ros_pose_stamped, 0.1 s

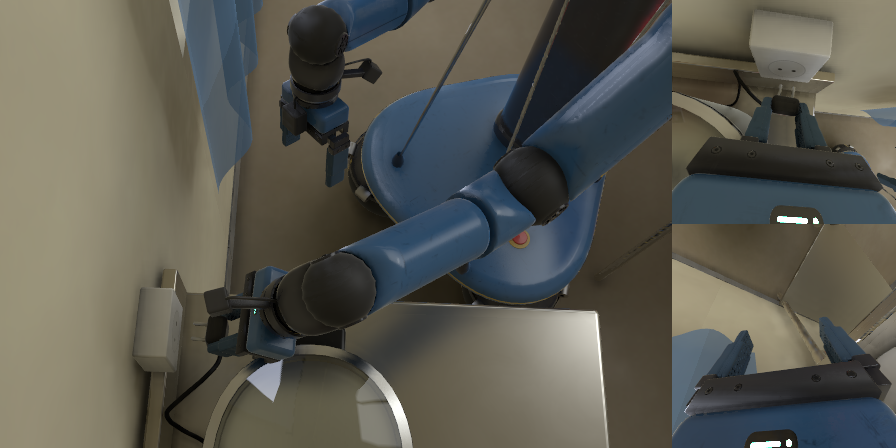R 472 -101 31, 22 21 -95, 6 97 23, 94. L 755 48 166, 42 -41 -81, -74 -67 -4, 35. Camera 860 301 1166, -28 -24 -93, -73 68 4
right_pose: {position: {x: 0.4725, y: -0.1008, z: 0.0314}, orientation: {x: 0.040, y: 0.987, z: 0.113, w: 0.107}}
right_gripper: {position: 0.0940}
left_pose: {position: {x: 0.7553, y: 0.0482, z: 0.1660}, orientation: {x: 0.868, y: -0.392, z: 0.288, w: 0.105}}
left_gripper: {position: 0.0350}

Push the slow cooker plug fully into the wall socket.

right_pose: {position: {x: 0.4724, y: -0.1011, z: 0.0314}, orientation: {x: 0.040, y: 0.987, z: 0.113, w: 0.107}}
left_pose: {position: {x: 0.7598, y: 0.0466, z: 0.1672}, orientation: {x: 0.871, y: -0.363, z: 0.306, w: 0.126}}
left_gripper: {position: 0.0000}
